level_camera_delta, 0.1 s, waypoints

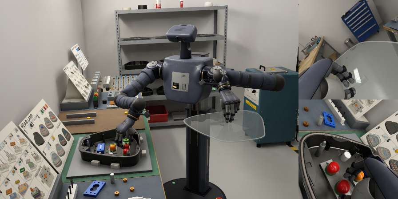R -151 674 1432, 0 100 0, -82 0 -57, 34, tips 15 22 125, 24 71 125, 6 71 125, -10 40 66, -21 39 59. L 342 501 1294, 3 98 -18, -15 19 97, 7, tips 15 -36 124, 23 -58 126, 6 -58 126, -10 -43 56, -22 -42 51. Base. Camera 734, -1 29 96, 100 4 0

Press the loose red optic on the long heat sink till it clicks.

R501505500500500500501t500500500i500499500m500499500r500501499l500500500 L499498501500500500493t502480492i499509497m500511494r500500500l501501501 B500500500
